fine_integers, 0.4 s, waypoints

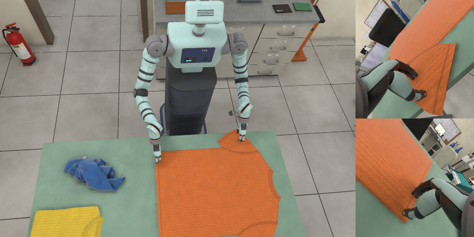R 552 -260 841, 0 0 -100, 100 0 0, 40, tips 13 13 105, 17 66 106, 4 66 105. L 457 255 842, 0 0 -100, -100 1 0, 39, tips 13 -14 104, 17 -65 105, 4 -65 105. Base. Camera 1106 -287 2289, -48 10 -87, 10 99 6
55228,-25961,84083,-22209,-22198,24,4016,1263,1300,10492,1748,6559,10552,352,6592,10513,45710,25472,84189,-22107,22301,9,3905,1270,-1357,10432,1742,-6505,10505,362,-6538,10488,0,0,0

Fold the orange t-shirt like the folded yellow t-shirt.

55242,-25996,83259,-22212,-22201,32,4018,1283,1301,10497,1743,6564,10579,356,6610,10515,45692,25458,83424,-22110,22301,10,3959,1317,-1298,10418,1738,-6524,10506,361,-6559,10493,0,5,-1
